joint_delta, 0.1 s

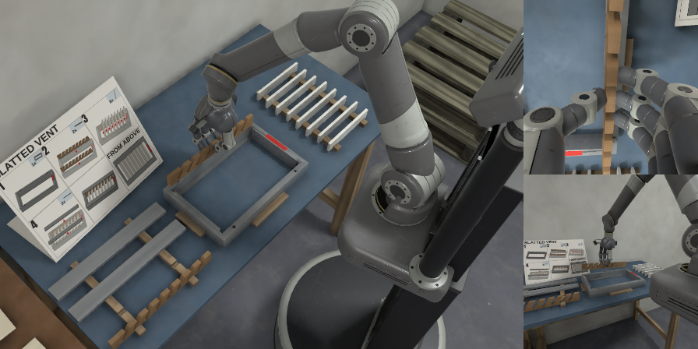R joints 14 26 18 110 -22 47 12, 591 13 125, 9 2 -100, 96 -26 8, 6, tips 0 -15 175, 30 13 177, 0 13 177, -30 13 178. Torso joints 730. Camera 76 880 1392, 22 -54 -81, -89 -46 6

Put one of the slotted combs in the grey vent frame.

R497512493504498481509494t500528486i500485493m500485493r500485493
